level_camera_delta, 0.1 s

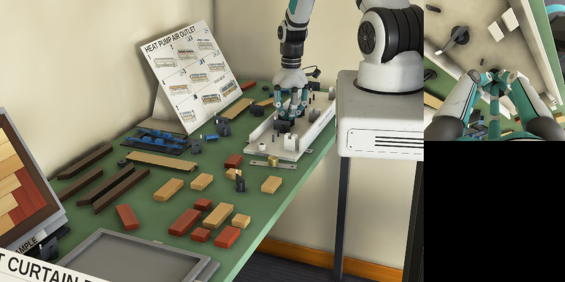R 219 636 1664, -3 100 -6, -44 -6 -90, 9, tips 0 -13 146, 12 -4 146, 7 10 147, -7 10 147, -12 -4 146. Base. Camera 688, -1 40 92, 100 3 0

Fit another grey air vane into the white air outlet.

R500505500500500500491t500500501i497506497m498493496r502493497l502507498 B500500500
